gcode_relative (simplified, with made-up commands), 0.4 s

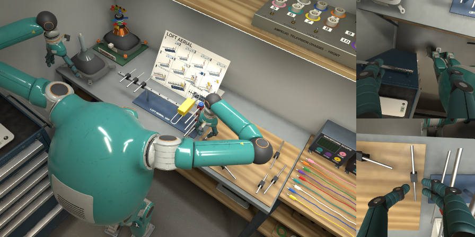R 376 -276 94, 0 1 -100, 7 100 1, 24, tips 0 -21 145, 12 20 147, -12 21 147. L 215 377 334, 0 0 -100, 0 -100 0, 126, tips 0 75 145, 12 -74 147, -12 -74 147. Base. Camera -402 -456 1186, 57 24 -78, 46 -89 6

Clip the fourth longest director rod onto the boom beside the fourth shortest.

T1 G91 G1 X0.0 Y-0.1 Z-9.8 A0.0 B0.0 C0.0 S23.9
